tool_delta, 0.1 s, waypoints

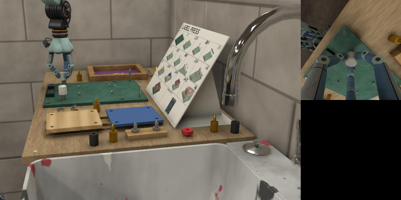R -348 330 1368, 0 100 0, 91 0 42, 22, tips 0 -18 146, 17 10 146, -17 10 146. Base. Camera 391, 0 30 95, 100 -1 0

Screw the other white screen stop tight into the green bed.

R501501500500500583486t500512495i484492492m515492493 B500500500
